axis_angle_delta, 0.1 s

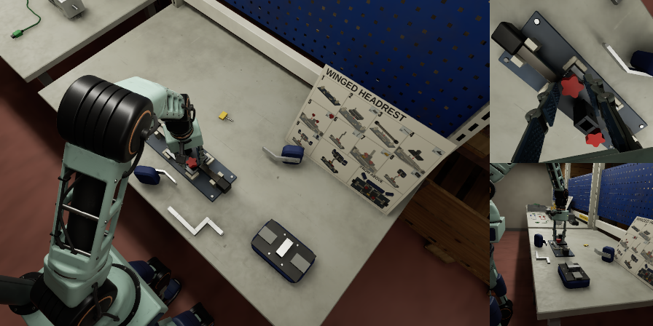R 426 178 935, 0 0 -100, -87 49 0, 43. Base. Camera 210 -247 1830, 33 30 -90, 68 -73 0

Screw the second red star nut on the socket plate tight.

position: -0.1 -0.1 0.0; rotation: 0.00 0.00 1.00 26.8; gripper: 4.1
base: 0.0 0.0 0.0
